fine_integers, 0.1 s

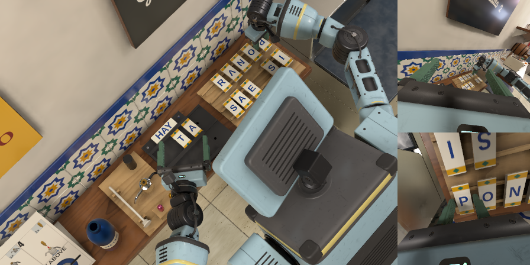R 623 -369 29, 0 0 -100, -1 100 0, 42. L 429 153 405, 72 -68 -12, -68 -73 10, 110. Base. Camera -101 394 1887, 33 -18 -93, -72 -69 -12
62324,-36888,2863,136,-31370,26,4181,42910,15255,40500,19008,-6467,16161,11000,0,0,0

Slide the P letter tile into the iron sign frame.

62321,-36890,2859,135,-31372,19,2381,42895,15282,40480,19005,-6464,16161,11000,1,21,-1
